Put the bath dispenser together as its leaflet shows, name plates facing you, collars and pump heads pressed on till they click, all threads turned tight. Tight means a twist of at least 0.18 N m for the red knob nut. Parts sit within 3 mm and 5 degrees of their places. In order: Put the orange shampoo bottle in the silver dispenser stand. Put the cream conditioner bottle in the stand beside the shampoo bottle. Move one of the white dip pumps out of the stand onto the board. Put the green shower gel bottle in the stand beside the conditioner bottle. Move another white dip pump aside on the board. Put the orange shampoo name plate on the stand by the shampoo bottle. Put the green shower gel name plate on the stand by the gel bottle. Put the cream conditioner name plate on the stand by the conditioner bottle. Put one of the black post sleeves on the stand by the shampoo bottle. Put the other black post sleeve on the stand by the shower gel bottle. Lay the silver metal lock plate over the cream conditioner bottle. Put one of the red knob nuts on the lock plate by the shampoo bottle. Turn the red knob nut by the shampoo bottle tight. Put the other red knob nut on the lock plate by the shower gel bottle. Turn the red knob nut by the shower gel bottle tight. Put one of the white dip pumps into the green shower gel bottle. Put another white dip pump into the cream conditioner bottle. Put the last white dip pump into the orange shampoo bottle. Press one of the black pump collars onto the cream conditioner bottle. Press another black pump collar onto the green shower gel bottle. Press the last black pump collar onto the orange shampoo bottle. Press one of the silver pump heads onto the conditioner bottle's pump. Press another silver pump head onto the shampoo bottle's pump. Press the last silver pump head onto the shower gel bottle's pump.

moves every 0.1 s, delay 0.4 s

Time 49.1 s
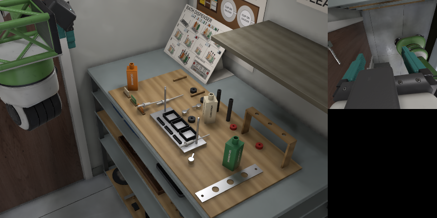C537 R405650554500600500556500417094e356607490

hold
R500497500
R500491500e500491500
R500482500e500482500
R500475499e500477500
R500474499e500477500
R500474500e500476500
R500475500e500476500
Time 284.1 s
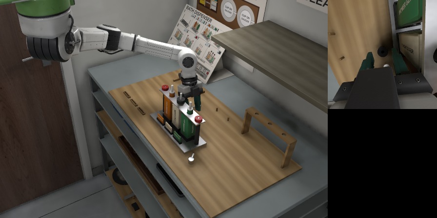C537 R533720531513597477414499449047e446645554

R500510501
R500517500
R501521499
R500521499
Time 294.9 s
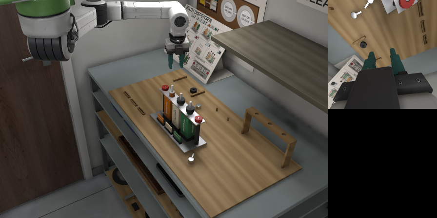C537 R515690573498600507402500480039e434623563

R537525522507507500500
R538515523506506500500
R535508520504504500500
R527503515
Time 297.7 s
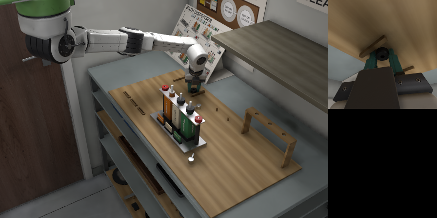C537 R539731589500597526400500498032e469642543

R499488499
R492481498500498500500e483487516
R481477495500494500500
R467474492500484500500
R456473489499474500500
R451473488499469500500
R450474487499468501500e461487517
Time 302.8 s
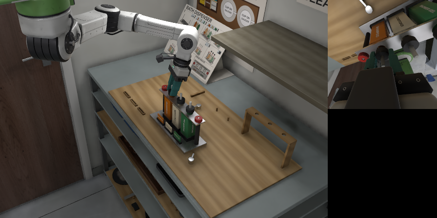C537 R510695532475597493528500404032e446627559

R499498500
R500497500
R500497500
hold
hold
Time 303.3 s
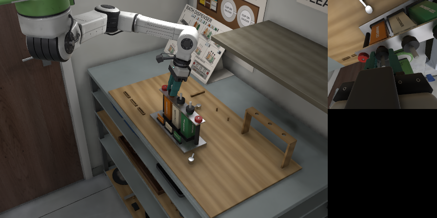C537 R510695532475597493528500404032e446627559

R500498500
R500500500500500500516
hold
hold
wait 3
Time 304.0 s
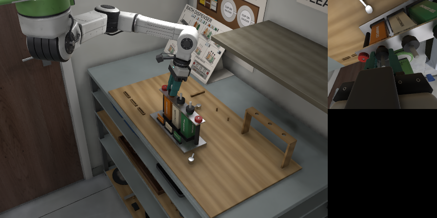C537 R510695532475597492528500404032e446627559

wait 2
R500492500
R500483500500502500497
R500476500500509500500e502481503
R500473501500517500500
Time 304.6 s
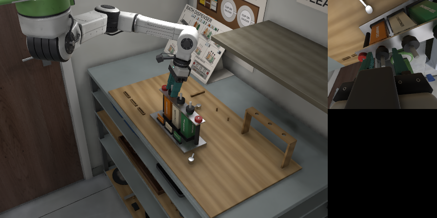C537 R510695532475597493528500404048e446627559

R501475502500526500500
R502480504500531500500
R503482506500534501500
R504483507500534501500
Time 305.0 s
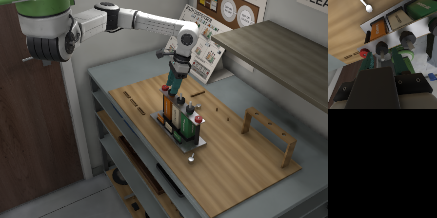C537 R510689532475597494523500403048e446623560

R507487510500534500500
R509492512500534500500e501496500
R511498513500534500500e500501500
R512504513500534500500e500500500
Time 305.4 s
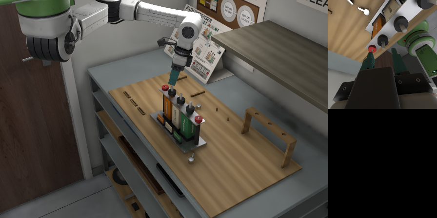C537 R511680534475597505481500402045e449616560

R512509512501534500500e501496500
R511512510501535500500e497503501
R510513507500535500500e495509501
R509514507500534500500e493505502
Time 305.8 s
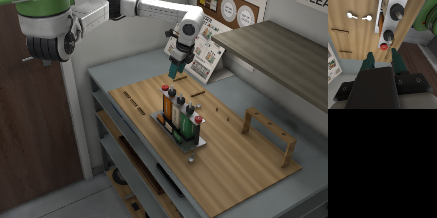C537 R514677538480597516436500423045e450613560

R509516506500534500500
R509515505500534500500
R509515504500534500500
R508515503500534499500
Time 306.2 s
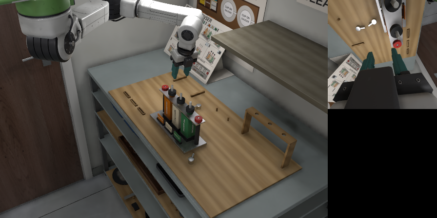C537 R519681543490597524407500464045e449614560

R508516503500534499500e489503503
R508516503500534500500
R508516503500535500500
R507516502500535500500
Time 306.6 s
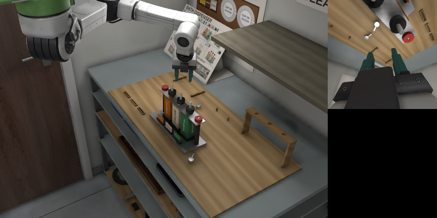C537 R523688545503597526401499512045e447616561

R507516502500534500500
R507516501500533500500
R507516502500528500500
R507517503500521500500
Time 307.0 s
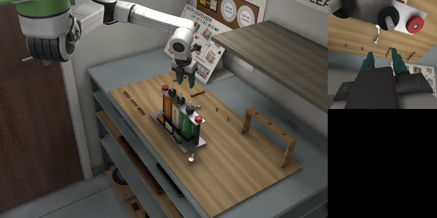C537 R527695546515597521419500559045e443618562

R510517505499512500500e506509497
R513517508
R515518509
R516519509
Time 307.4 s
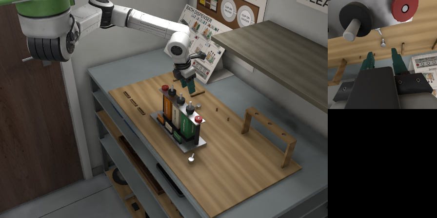C537 R529702547523597512454499589045e440622562

R517519510
R516518509
R513517508
R510514506
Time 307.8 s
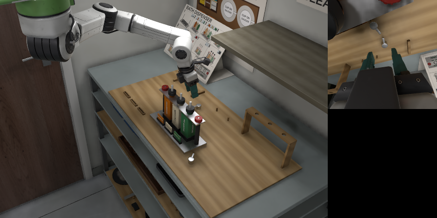C537 R535710550524597509464500593045e444627560

R506508503
hold
hold
hold
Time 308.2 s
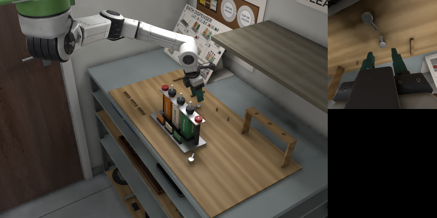C537 R541718554524597509464500593045e450633557

R500507500501499500500
R500515500
R500520499500499500500
R500521500
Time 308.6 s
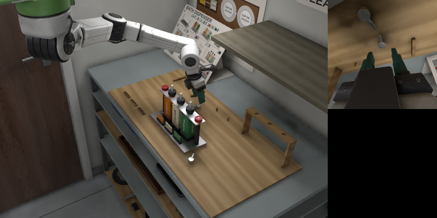C537 R543720555524597509463500593045e451634556

R500519500500499500500e504508495
R500514500
R499507500
hold
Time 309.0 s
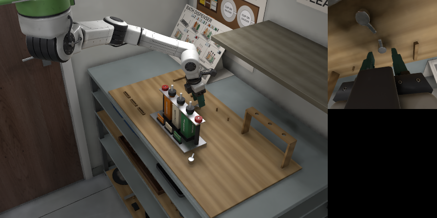C537 R543726555524597510462500593045e452637554

hold
R500499500500500500468
hold
hold
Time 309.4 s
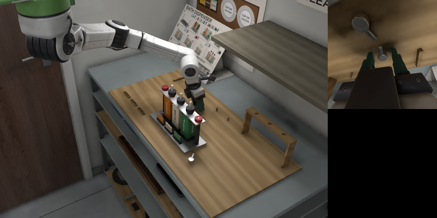C537 R543731555524597510461500592045e454640553

hold
hold
hold
hold
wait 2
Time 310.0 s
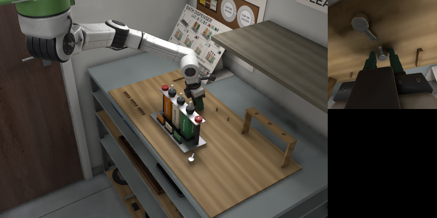C537 R543731555524597510462500592030e454640553

hold
R500494500
R500487499
R498476496
R494468491500499500500
R489460483500497500500
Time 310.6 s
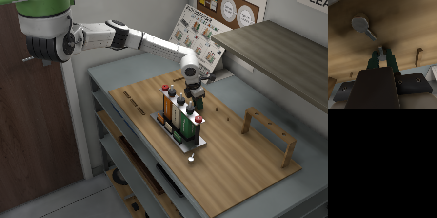C537 R543731555524597510462500592022e454640553

R484457474500496500500e487469513
R481456469500496501500
R479457468499496501500
R479457467499496501500
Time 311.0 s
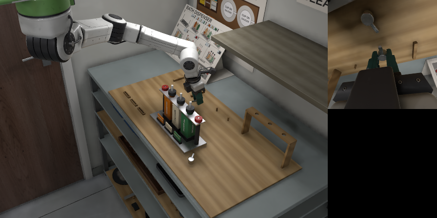C537 R541720552524596511460500592022e451635555

R479458467500495501500e492481505
R480457467500495501500e493491503
R480458467499496500500e492505501
R480463469499496500500e495501501
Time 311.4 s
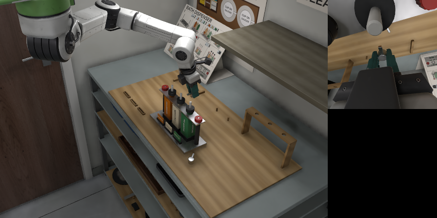C537 R533702540523596512455500589022e446623560

R481472471500496501500e502495500
R486488478e504495500
R492503486
R497507493
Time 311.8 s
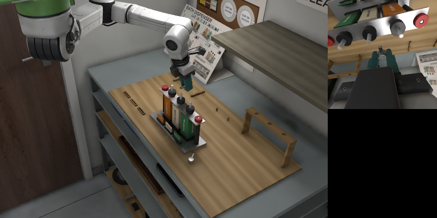C537 R525684526523596513450500586022e442619562

hold
hold
hold
R499505500
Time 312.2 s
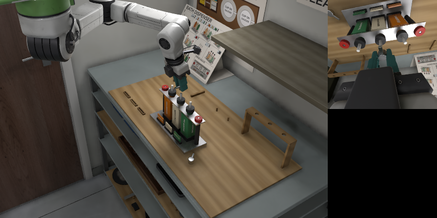C537 R519681518521597514447499585022e443618562

R499509499
R499511500
R500509500
R500505500
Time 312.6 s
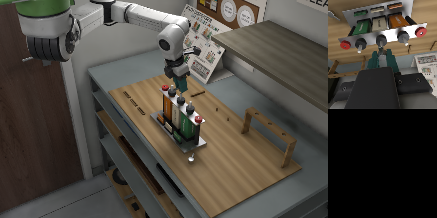C537 R520681518521597514447499585022e443618562

hold
hold
R500506499
R500511499
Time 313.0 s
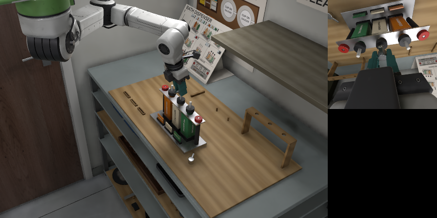C537 R519685518521597514447499585022e443621562

R500512500
R500511500
R500508500
R500507500
hold
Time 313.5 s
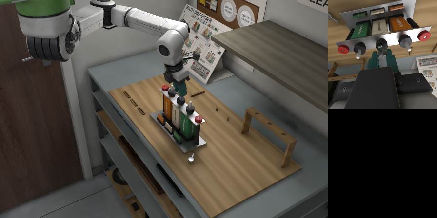C537 R519686518522597514447499585022e443621561

hold
R500502500
R499498500
R500497500
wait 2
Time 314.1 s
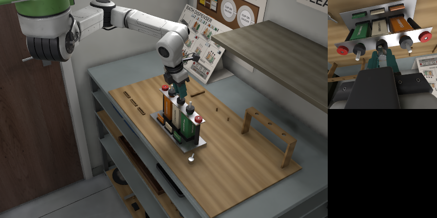C537 R519687518522597514447499585022e443622561

R500499500
R500500500500500499516
R500501500
hold
hold
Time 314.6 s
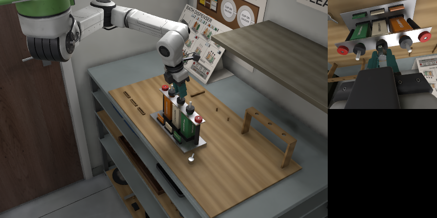C537 R519687518521597514447499585022e443622561

hold
hold
hold
hold
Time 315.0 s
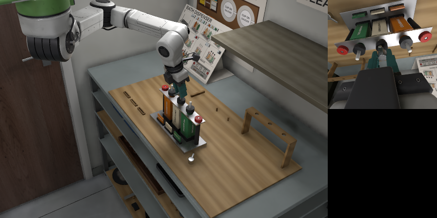C537 R519687518522597514447500585022e442622561

R500490499
R500480500500500500508
R500471507e495488503
R500469516e489497503
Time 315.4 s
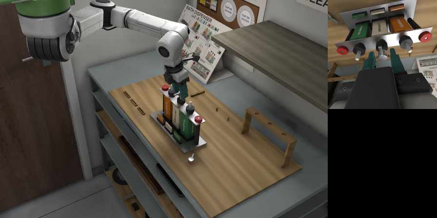C537 R519687518522597514447500585038e442622561

R501474532e482498504
R502483545e478499504
R502491552e477504503
R500500553
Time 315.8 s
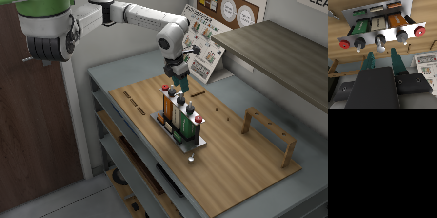C537 R519678520522597514447500585046e442619562

R497513550500499500500
R494524544500499501500
R491537531497497505500
R487546520494494510500
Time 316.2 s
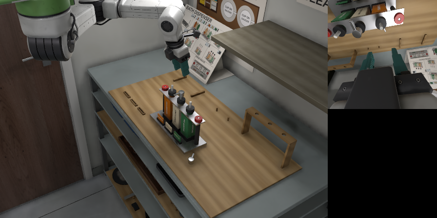C537 R520672538522597513447500585046e433619564

R487551510492493512500
R489552503492492512500
R496551494491492511500
R505549486491492511500
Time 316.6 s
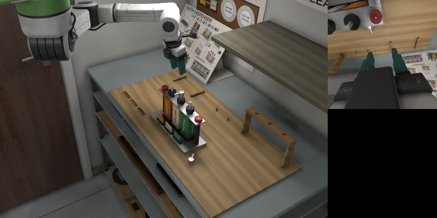C537 R517684555517598511445500583046e426625563

R515543476491493511500
R522535470490493511500
R525527470491494509500
R523520475493495507500
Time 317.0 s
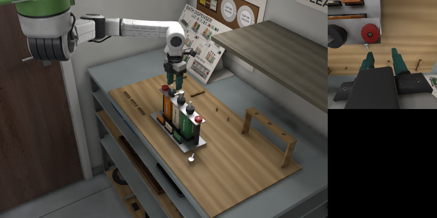C537 R514706555499600499435500576046e432636560

R513507487496497504500
R503495499498498502500
hold
hold
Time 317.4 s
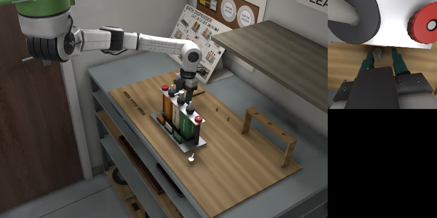C537 R523720544485598484429500570046e449645552

R500499500
R500499500
hold
R500504500
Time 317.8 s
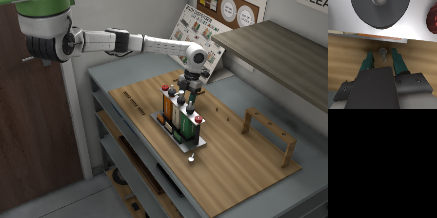C537 R525720542482597481427500568046e455646550

R500510500
R500517500500499500500
R500521500
R500521500
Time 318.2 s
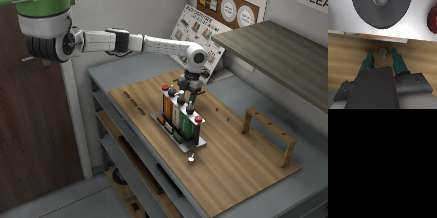C537 R525720542482597481427500568046e455646550

R500516500
R499510500
hold
R500501500
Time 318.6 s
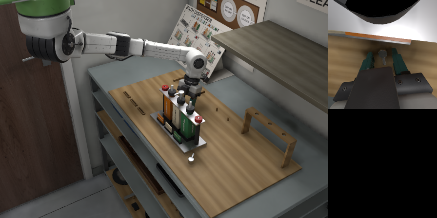C537 R525727542482596481426500567046e456649548

hold
R500499500500500500467
hold
hold
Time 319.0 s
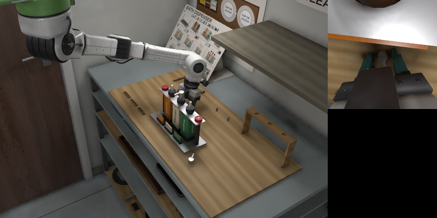C537 R525731542482597481426500567046e457651546

R500500500
hold
hold
hold
hold
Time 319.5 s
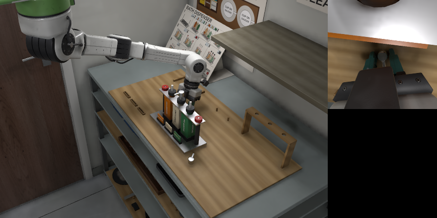C537 R525731542482597481426500567029e457651546

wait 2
R500494500
R500488500500499500500
R501481499500492500500
R501478499500483500500e489494508
R501480499500475500500e486495509
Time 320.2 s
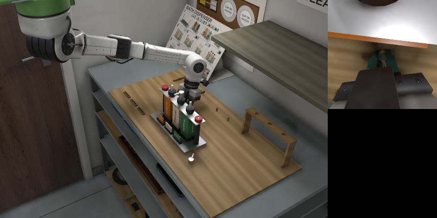C537 R525731542482597481426500567022e457651546

R501484499500469500500e484499507
R502486498500467500500
R502486499500467500500
R502486500500467500500
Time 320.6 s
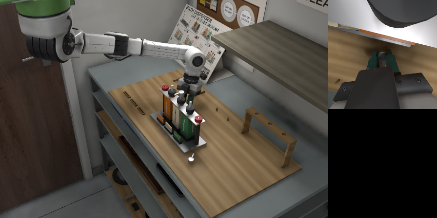C537 R526723542486597479416500554022e454649548

R502486500500467499500
R502486500500466499500e482503504
R502486500500466500500
R502487500499467500500
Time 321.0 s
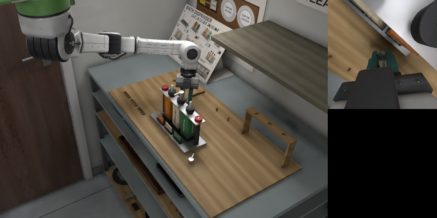C537 R526717542497597475400500510022e447649551

R502487500499467500500
R502486501500467500500
R502486502500467500500e489501502
R502486502500467500500e491500502
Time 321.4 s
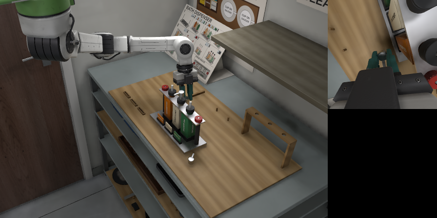C537 R527711542510597477408500461022e440651552

R501486502500466500500e492501501
R501486501500466500500e494502500
R500486501500467500500e497502499
R499486502500467500500e499501499
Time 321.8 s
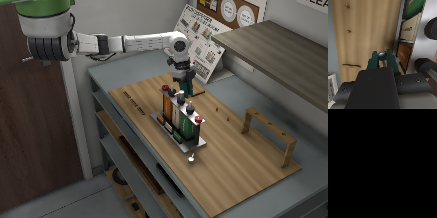C537 R528706542520597483436500423022e434653552

R499486502500466500500e501501499
R498487501500466500500e503501499
R498486500500467500500e505501499
R497485500500467500500e507500499
